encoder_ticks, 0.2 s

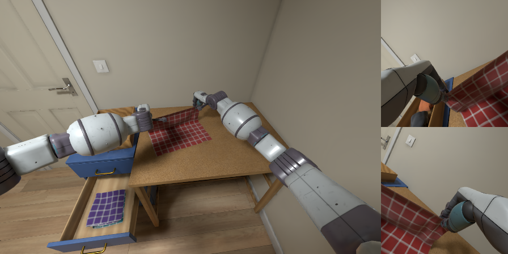R joints 67 25 -43 69 36 -36 11, 991 -150 966, 43 13 -90, 85 28 45, 0, tips 19 50 153, 31 61 155, 5 61 155. L joints 85 38 -87 93 7 -68 89, 883 170 962, 44 11 -89, -87 -21 -45, 0, tips 17 -48 155, 26 -61 154, 6 -60 154. Torso joints 524. Base. Head -7 41. Camera 166 -10 1506, 75 -9 -66, -12 -99 0
2805,2337,1564,2835,2461,1642,2176,0,19,50,153,31,61,155,5,61,155,3016,2485,1056,3109,2130,1275,3066,0,17,-48,155,26,-61,154,6,-60,154,524,0,0,2048,1970,2518

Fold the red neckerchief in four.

2784,2352,1570,2864,2457,1648,2181,0,25,77,142,28,43,146,6,51,149,3004,2488,1056,3128,2114,1259,3076,0,24,-81,142,29,-44,146,7,-54,150,524,0,0,2048,1969,2518
